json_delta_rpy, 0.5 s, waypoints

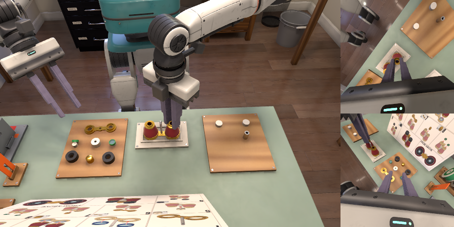R 464 -209 117, 49 38 -79, 62 -79 0, 35. L 504 57 67, 0 0 -100, 72 69 0, 17. Base. Camera 890 24 559, -64 5 -76, 11 99 -3

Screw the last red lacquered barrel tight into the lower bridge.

{"right": {"position": {"x": 0.3, "y": -0.1, "z": -0.2}}, "left": {"position": {"x": 0.8, "y": 0.0, "z": 0.3}, "rotation": {"roll": 0.0, "pitch": -0.1, "yaw": 16.0}, "grip": 0.25}}
